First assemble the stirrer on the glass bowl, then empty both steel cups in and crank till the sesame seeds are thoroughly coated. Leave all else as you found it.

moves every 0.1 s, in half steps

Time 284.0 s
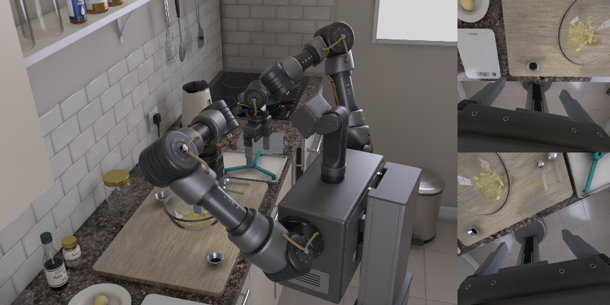C528 R513707616500600500550500587110e574620642 L474705553500600500550500587110e459635491

hold
R500496500 L500496500
R500488500e500490500 L500488500e500490500
R500478500e500476500 L500478500e500478500
R500466500e498464502 L502468500e498464500
R502456500e500456500 L500458500e500456500
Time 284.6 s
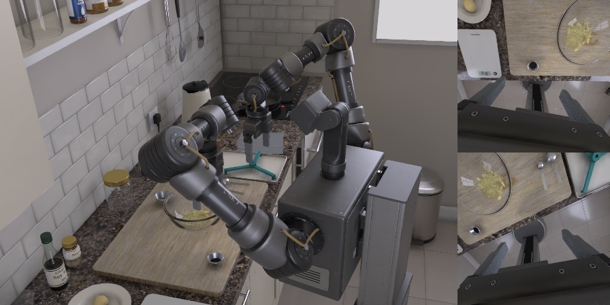C528 R513703616500600500550500587110e574616642 L474702553500600500550500587110e459631491

R500448500e502452498 L500446500e502450500
R500442500e504450496 L500440500e506448499
R500448500e502452498 L502446500e504450498
R500452500e500454500 L500454500e500454500
R500456500e500456500 L500456500e498456500
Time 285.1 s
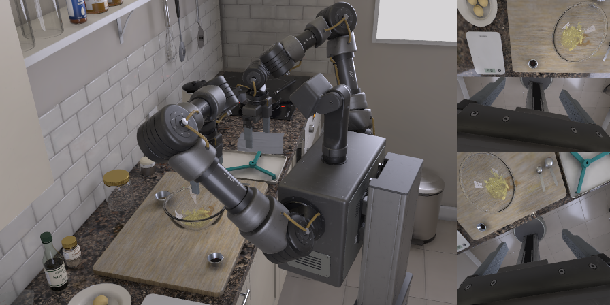C528 R513690616500600500550500587110e575604641 L474689553500600500550500587110e460619491

R500454500e500456500 L500454500e500456500
R500456500e500456500 L500456500e500456500
R500456498e500456500 L500456500e500456500
R502458498e500456500 L500458500e500456500
R500456500e500456500 L500456500e500456500
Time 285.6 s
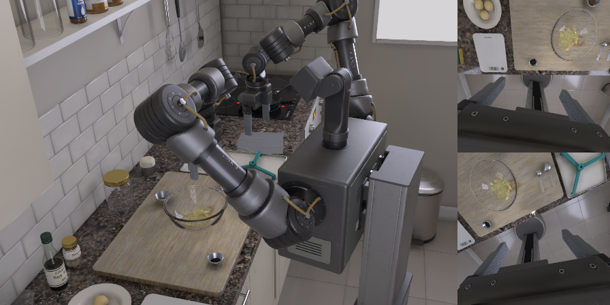C528 R513678616500600500550500587110e575593641 L474677553500600500550500587110e460607491

R500458500e500456502 L500458500e498456500
R500454500e500454500 L500454500e500454500
R500454500e500454500 L500454500e500454500
R500454500e500454500 L502454500e500454500
R500456500e498456502 L502456498e498456500
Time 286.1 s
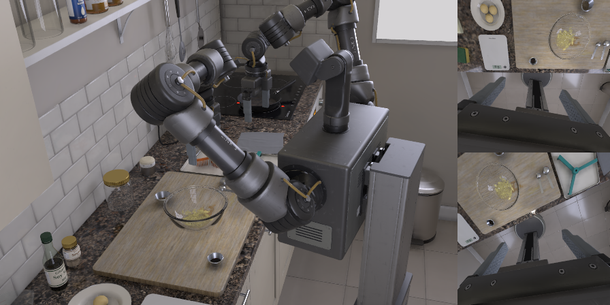C528 R513667616500600500550500587110e575582641 L474666553500600500550500587110e460596491

R500456500e500456500 L500456498e500456500
R500456500e500456500 L500456500e500456500
R500456500e500456500 L500456500e500456500
R502462500e498456502 L500460500e496458502
R500470500e494460503 L500470500e492464501
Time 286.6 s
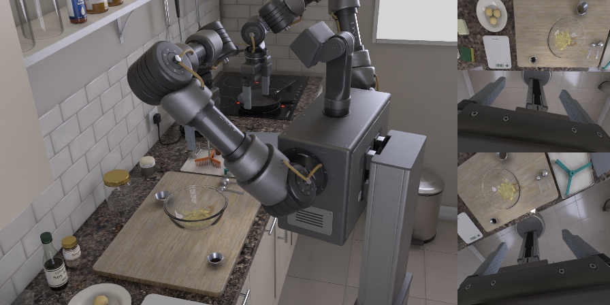C528 R513657616500600500550500587110e575571641 L474656553500600500550500587110e460585491

R500482500e496474504 L500482500e494476501
hold
hold
hold
hold
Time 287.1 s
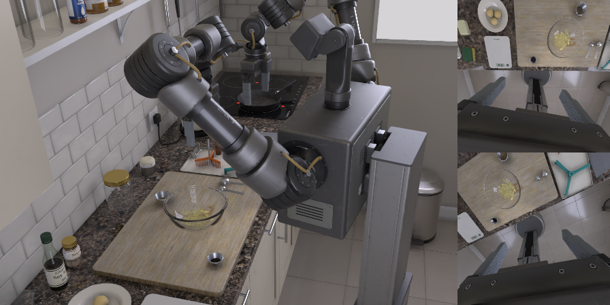C528 R513654616500600500550500587110e574567642 L474653553500600500550500587110e459582491

hold
hold
B500500497
B500500491
B500500483
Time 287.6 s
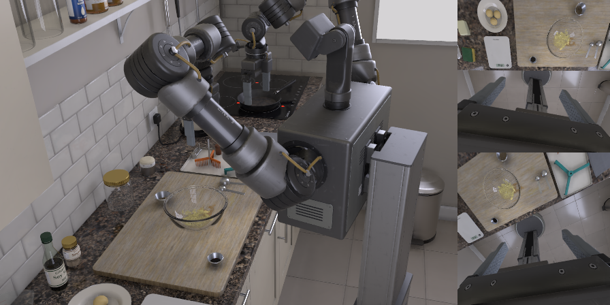C528 R514654616500600500550500586110e575567642 L474653554500600500551500586110e458582492

B500500476
B500500469
L502500504 B500500461
L502500502 B500500455
R502500502 B500500449
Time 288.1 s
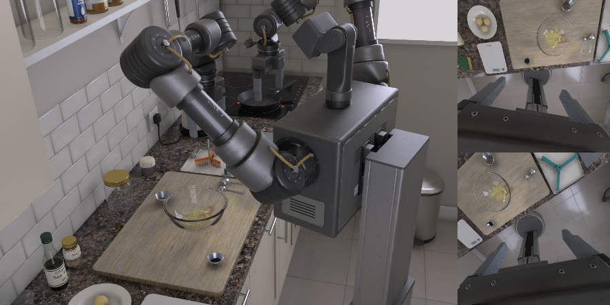C528 R524654623500600500561500579110e588567640 L477653566500600500561500579110e454582507

B500500443
B500500437
L502498502 B500500433
B500500430
B500500426
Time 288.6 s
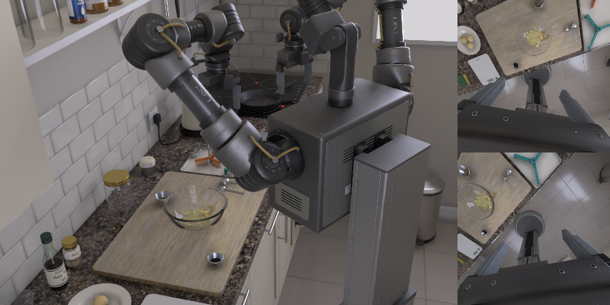C528 R543654631500600500576500564110e612567633 L485653586500600500577500564110e450582536

R502498498 B500500422
B500500419
B500500419
B500500418
B500500416
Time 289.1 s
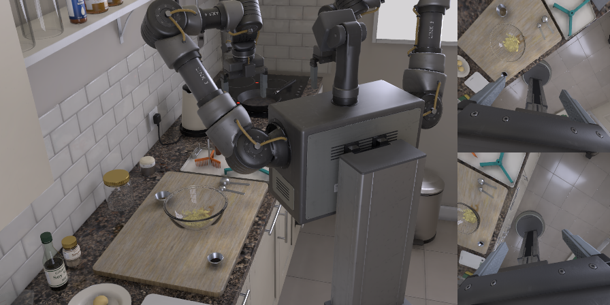C528 R575654635500600500593500536110e639567616 L506653611500600500593500536110e455582573

B500500417
B500500417
B500500420
L500500498 B500500421
B500500425
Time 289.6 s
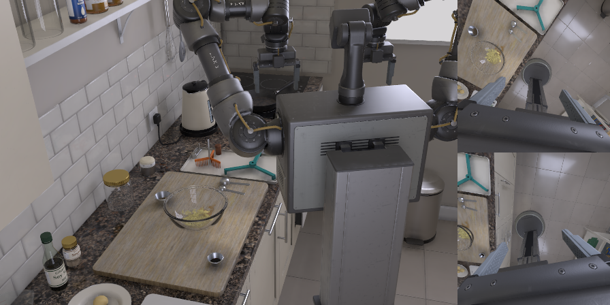C528 R605654628500600500600500506110e660567591 L531653627500600500600500505110e471582606

B500500427
B500500432
B500500437
B500500443
R498500500 B500500448
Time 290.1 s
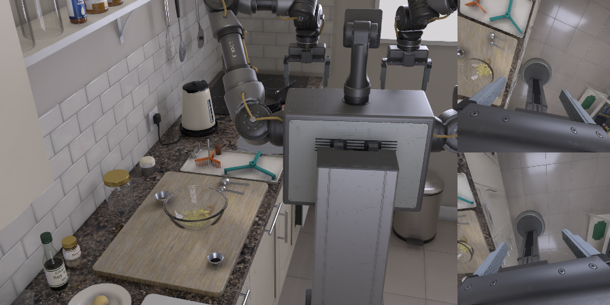C528 R626654617500600500598500481110e670567567 L555653634500600500598500480110e491582629

B500500454
B500500461
L498500500 B500500467
B500500474
B500500482
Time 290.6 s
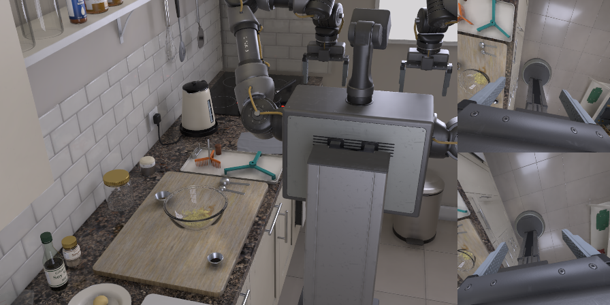C528 R637654608500600500594500467110e673567552 L568653635500600500594500467110e504582639

R498500502 L496500500 B500500490
B502500497
B512500500
B528500500
B542500500
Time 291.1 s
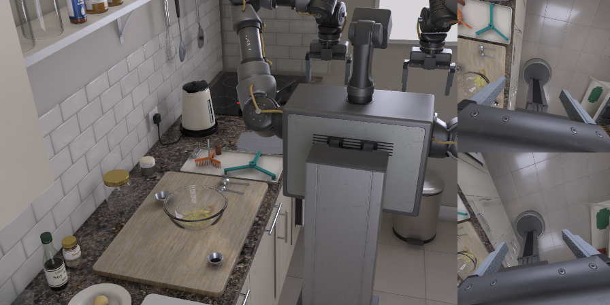C528 R639653610500600501594500465110e675567556 L570652638500600501594500465110e508582645

B548500500
B546500501
B538500501
B522500500
B506500501
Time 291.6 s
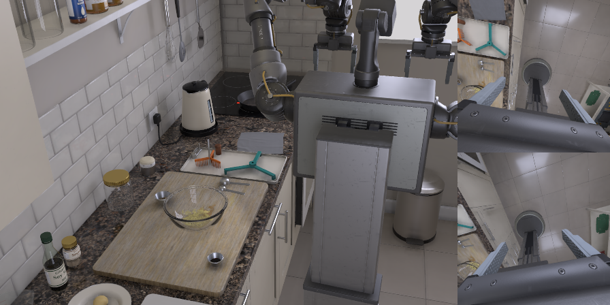C528 R648655635499600499594500465110e683567576 L580654663500600499594500465110e515582665

B499500505
B498500511
B499500517
B500500523
R504506522 B501500528
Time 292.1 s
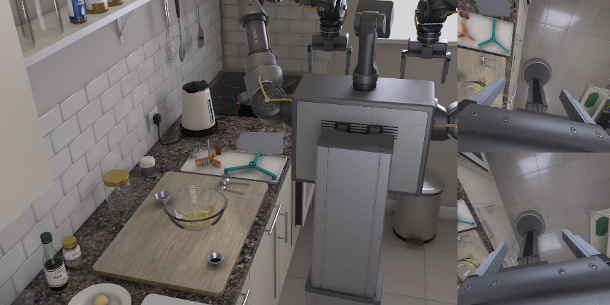C528 R643654633500600500595500470110e682567580 L574652658500600501595500469110e510582661

B501500533
L496498496 B500500538
L493494485 B500500544
B499500549
B499500553
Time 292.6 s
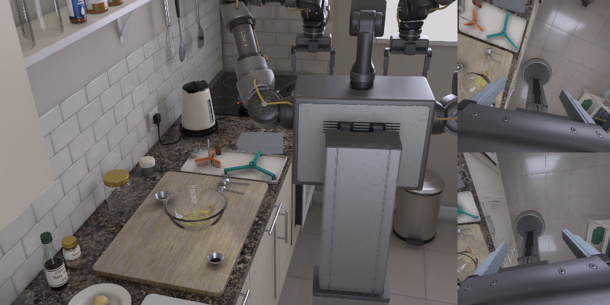C528 R631654643500600500599500485110e678567596 L559653656500600500599500484110e496582650

B500500557
B501500562
B501500565
B500500568
R497498494 L497498494 B499500572
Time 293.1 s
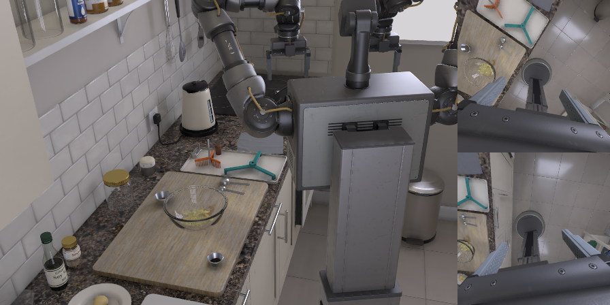C528 R611654655500600499600500508110e667567618 L538653651500600500600500508110e478582628

B499500576
B500500579
B501500580
B500500581
B500500584
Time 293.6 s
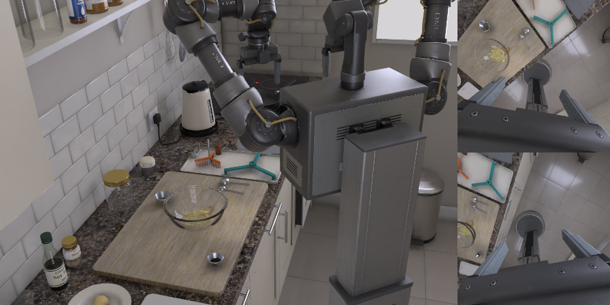C528 R586654659500600500594500534110e647567641 L516653636500600500594500534110e463582595

B500500585
B500500585
B500500586
R500500500 B500500586
B500500586
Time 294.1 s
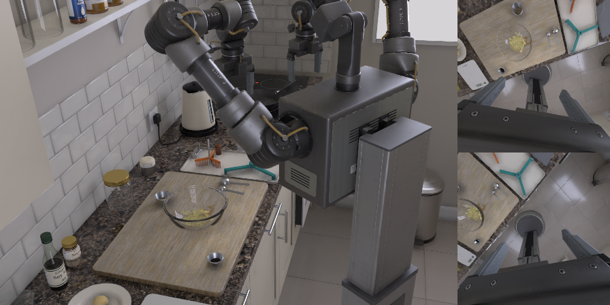C528 R552654655500600500576500565110e618567659 L494653609500600500576500565110e459582556

B500500585
B500500584
B500500583
B500500581
B500500578
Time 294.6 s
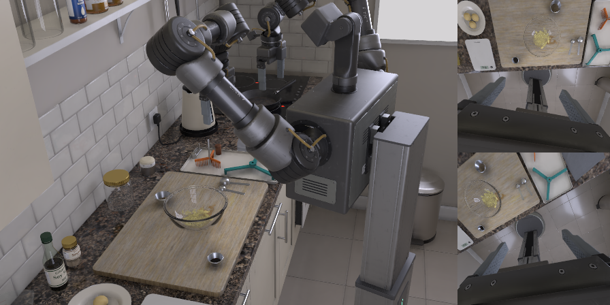C528 R526654644500600500555500584110e586567666 L484653583500600500555500584110e467582519

B500500576
B500500572
B500500569
B500500566
B500500561
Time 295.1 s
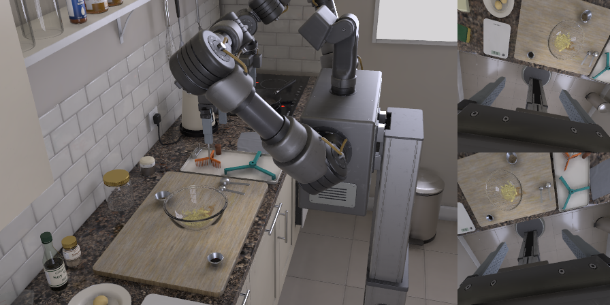C528 R505654624500600500527500596110e558567664 L483653554500600500528500596110e483582490

B500500558
B500500553
R502500502 B500500549
B500500543
B500500539
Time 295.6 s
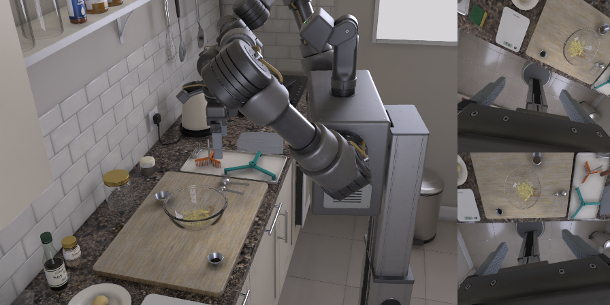C528 R495654610500600500509500600110e538567658 L486653537500600500510500600110e499582473

L500500502 B500500533
B500500528
B500500523
B500500517
R502498502 L500500502 B500500511
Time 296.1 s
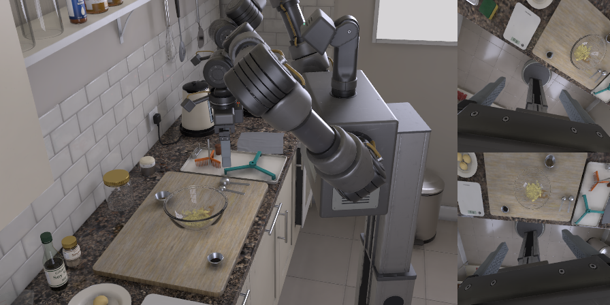C528 R490654600500600500498500600110e529567654 L489653526500600500498500600110e508582465

B500500506
hold
R500500502
hold
hold
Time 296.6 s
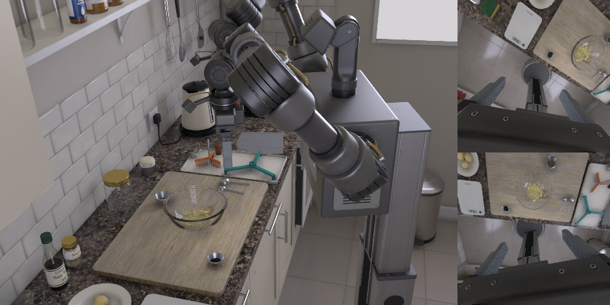C528 R490654599500600500497500600110e528567653 L490653526500600500497500600110e509582465

hold
R496518526500510500460e480518528
R490536553500522500460e459538559
R483554579500532500460e445560584
R478562593500538500460e442574594
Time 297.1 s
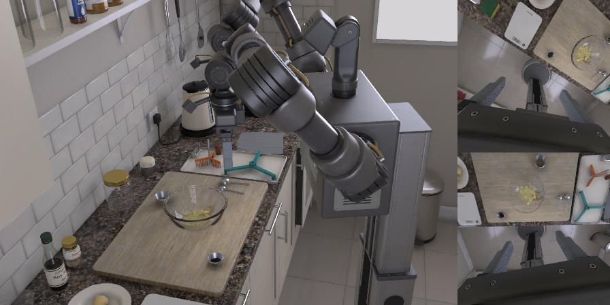C528 R488660607500600500509500600086e522574663 L490653525500600500497500600110e509582465

R480566599500544500460e446588600
R480566599500548500464e460586593
R482564595500550500500
R482564593502552500500
R482564595502554500500
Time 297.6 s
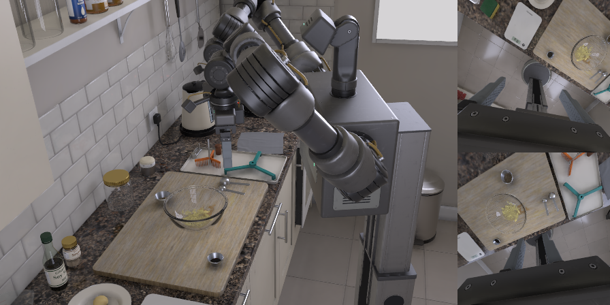C528 R483676632500600499549500587035e514594686 L490653526500600500497500600110e509582465

R480564597502556500500
R480566599500556500500e517562560
R478566597500556500500
R478564597502558500500
R480564597502558502500
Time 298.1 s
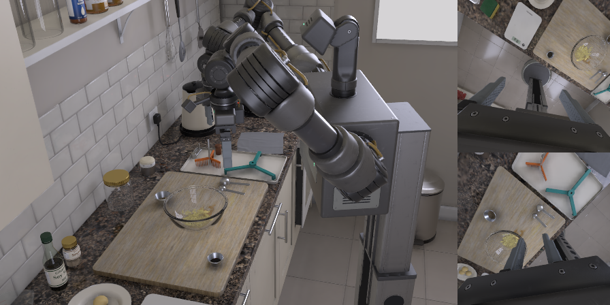C528 R478694658501600500586499551035e518610701 L490653526500600500497500600110e509582465

R480564597502558502500
R478564595502556502500e523556538
R478564597502554500500e520550530
R478564597500552500500e518548526
R478566597500552502500e516548523
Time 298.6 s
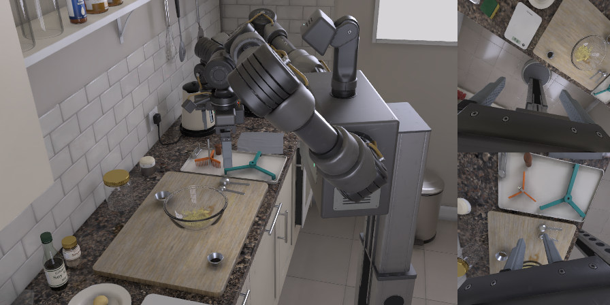C528 R473711682501600499600499506035e523624710 L490653526500600500497500600110e509583465

R476564596502550502500e512550521
R478564597502546502500e507552517
R476562594502542502500e505552514
R479552583502536502500e497542508
R482542567502528502500e494532503
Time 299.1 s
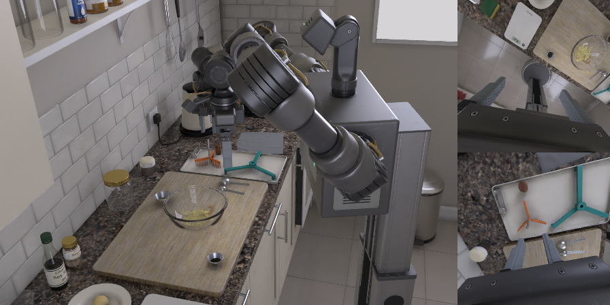C528 R469726704501600499595499470035e525637714 L490653526500600500497500600110e509582465

R487524539
R493508515502506502500
hold
hold
hold
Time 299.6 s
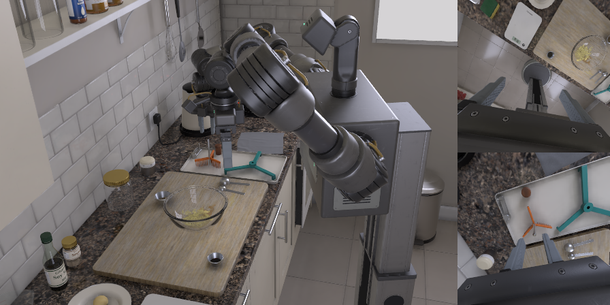C528 R468728708500600500594500466035e524639714 L490653526500600500497500600110e509582465

hold
hold
R498500498
hold
hold
hold
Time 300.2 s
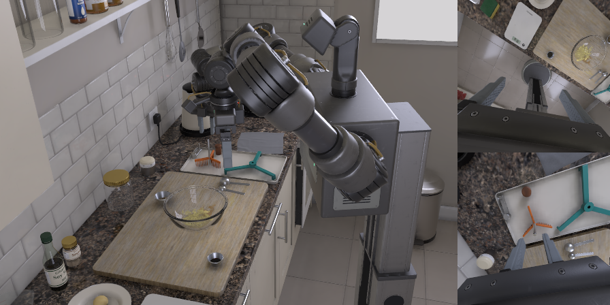C528 R467728707500600500594500466035e524639714 L490653526500600500497500600110e509582465

hold
R502524500e498518502
R504548498500498500500e500528504
R506560499e494534501
R502554500e496530502
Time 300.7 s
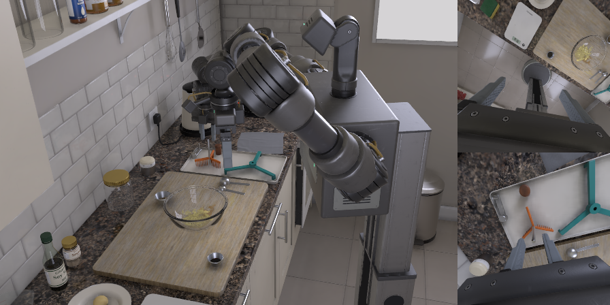C528 R468737707500600500594500467035e523643714 L490653526500600500497500600110e509582465

R500550500e492530499
R500544500e494530500
R500528500e496520500
hold
hold
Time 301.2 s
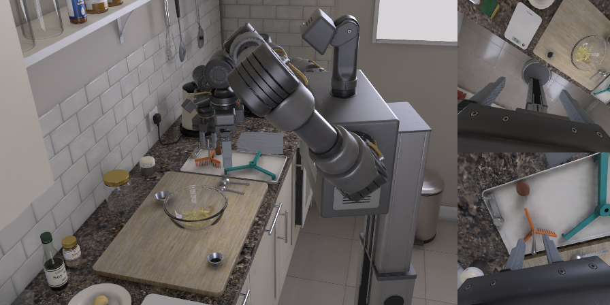C528 R468744707500600500594500467035e522648714 L490653526500600500497500600110e509582465

R500500500500500500465
hold
hold
hold
hold
hold
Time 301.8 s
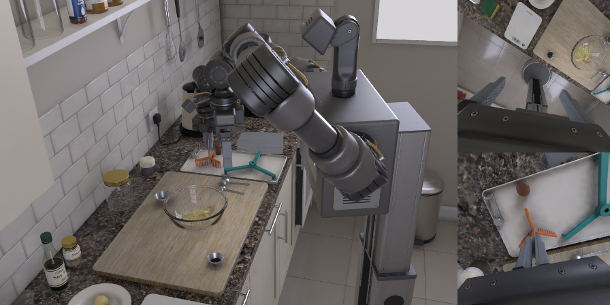C528 R468744707500600500594500467007e522648714 L490653526500600500497500600110e509582465

hold
hold
R500472494500502500500
R499448482500506500500
R496436450500512500500
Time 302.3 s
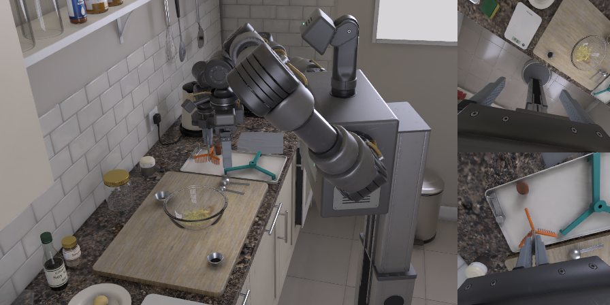C528 R467738705500600500593500464007e523647715 L490653526500600500497500600110e509582465

R495440417500520500500
R492444397500526500500
R491450391498530498500
R491456391498532498500e454462472
R491458389498534500500e449450464
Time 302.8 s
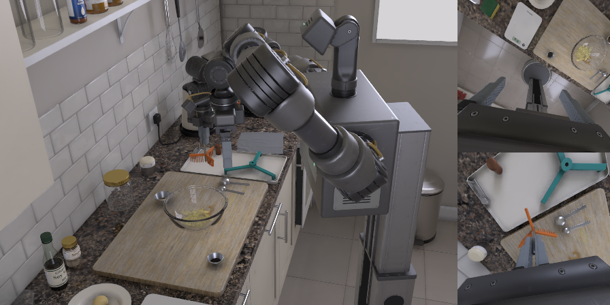C528 R465725680500600500582500443007e516641711 L490653526500600500497500600110e509582465

R493460389500534500500e445452459
R493460387498536500500e442450451
R493462387498536500500e439452443
R491466389498538500500e441458441
R491468387500538500500e437466435
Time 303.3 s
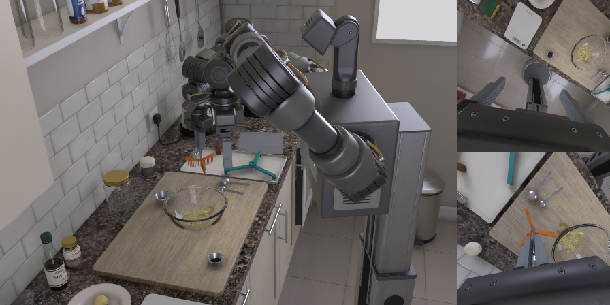C528 R463716653500600500561500421007e502629698 L490653526500600500497500600110e509582465

R491470387500536498500e436466426
R491472385498536498500e441452417
R491474385498534500500e447452413
R491478385500534500500e447466411
R491486385500532500500e447482409
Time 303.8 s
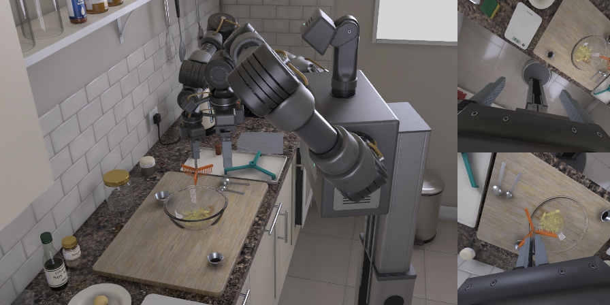C528 R461710624500600500535500406007e487619677 L490653526500600500497500600110e509582465

R491500391500528500500e449494410
R492512399500524500500e455502414
R494524427498520500500
R497532460498514502500
R499524486
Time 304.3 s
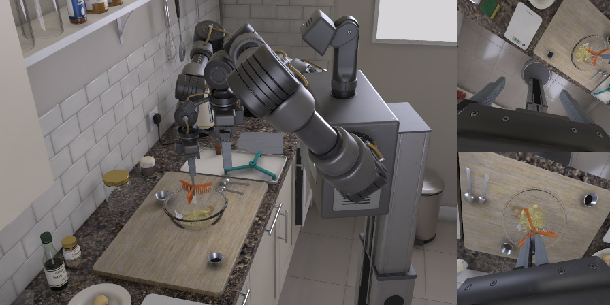C528 R459715605500600500518500402007e477620659 L490653525500600500497500600110e509582465

hold
R500500502500500500500
hold
hold
R502526498
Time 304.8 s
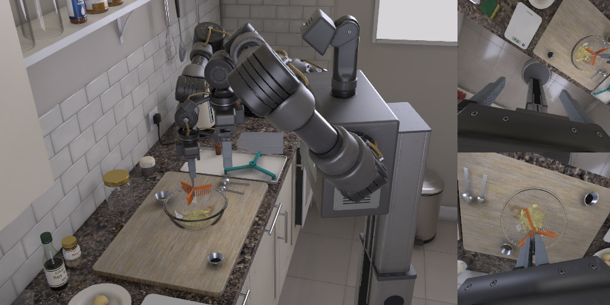C528 R459715605500600500518500402007e476621659 L490653526500600500497500600110e509582465

R504552500
R504570502
R500572502
R500568500
R500558498
